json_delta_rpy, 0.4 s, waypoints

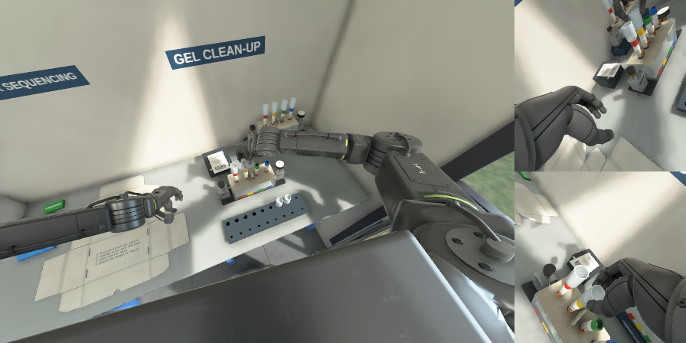R 518 -65 1011, 0 5 -100, 89 46 2, 21, tips 14 20 105, 21 53 106, 5 54 105, -9 36 47, -18 35 43. L 417 195 983, 0 0 -100, -95 30 0, 28, tips 13 -19 105, 20 -60 106, 5 -60 105, -8 -34 55, -18 -33 50. Base. Head -14 56. Camera 123 -16 1534, 54 -14 -83, -24 -97 0

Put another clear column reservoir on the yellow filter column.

{"right": {"position": {"x": -0.1, "y": -0.5, "z": -5.8}, "grip": 0.08, "thumb": {"thumb_x": 1.6, "thumb_y": 11.3, "thumb_z": -2.3}, "index": {"index_x": -1.4, "index_y": -7.6, "index_z": -2.1}, "middle": {"middle_x": 0.0, "middle_y": -3.1, "middle_z": -0.6}, "ring": {"ring_x": -0.1, "ring_y": 0.2, "ring_z": -0.3}, "little": {"little_x": 0.4, "little_y": 0.0, "little_z": 0.0}}, "left": {"grip": 0.35, "thumb": {"thumb_x": 0.2, "thumb_y": 0.0, "thumb_z": 0.0}, "index": {"index_x": 0.2, "index_y": -0.6, "index_z": -0.2}, "middle": {"middle_x": 0.0, "middle_y": 0.1, "middle_z": 0.0}, "ring": {"ring_x": 0.0, "ring_y": 0.0, "ring_z": 0.1}, "little": {"little_x": 0.2, "little_y": 0.1, "little_z": 0.0}}}
